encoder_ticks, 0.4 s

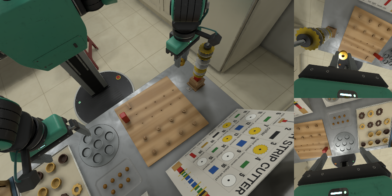R joints 106 27 -88 89 -76 99 -116, 603 -92 1047, 0 0 -100, 0 -100 0, 110. L joints 95 62 -79 104 96 -104 -128, 554 361 995, 0 -1 -100, 15 -99 1, 27. Torso joints 530. Camera 816 95 1457, -42 15 -90, 57 81 -13
3258,2352,1045,3064,1189,3177,728,110,3132,2749,1148,3232,3146,865,593,27,530

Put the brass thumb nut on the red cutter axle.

3258,2352,1045,3064,1189,3177,728,110,3283,2745,1082,3097,3184,787,391,0,529
